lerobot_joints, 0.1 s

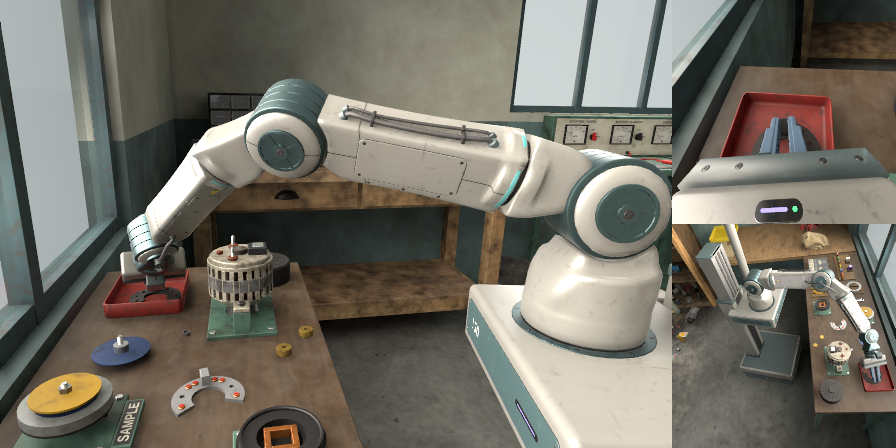R joints 2 74 -29 63 137 -23 99, 754 -343 30, 32 -70 -64, -91 -41 -1, 11. Torso joints 523. Base. Camera 367 554 412, 2 -96 -27, -100 -2 2
{"j1.pos": 2.4, "j2.pos": 73.7, "j3.pos": -28.7, "j4.pos": 63.4, "j5.pos": 137.5, "j6.pos": -22.6, "j7.pos": 98.6, "grip.pos": 10, "t1.pos": 522.9, "forward.pos": 0.0, "left.pos": 0.0, "turn_left.pos": 0.0}

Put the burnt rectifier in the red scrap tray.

{"j1.pos": 2.5, "j2.pos": 73.7, "j3.pos": -28.7, "j4.pos": 63.4, "j5.pos": 137.5, "j6.pos": -22.6, "j7.pos": 98.6, "grip.pos": 29, "t1.pos": 523.0, "forward.pos": 0.0, "left.pos": 0.0, "turn_left.pos": 0.0}
